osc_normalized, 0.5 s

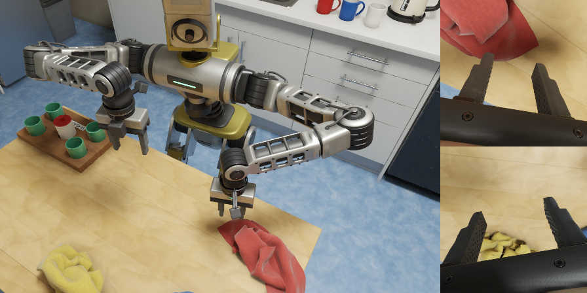R 374 -21 1061, 0 0 -100, -20 98 0, 66. L 347 254 888, -1 0 -100, 21 -98 0, 45. Base. Camera 832 422 1691, -64 -27 -72, -40 92 1

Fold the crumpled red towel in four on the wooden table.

[0.000, 0.000, 0.000, 0.000, 0.000, 0.000, -0.21, 0.029, -0.058, -0.360, 0.011, -0.005, 0.001, 0.19, 0.000, 0.000, 0.000]
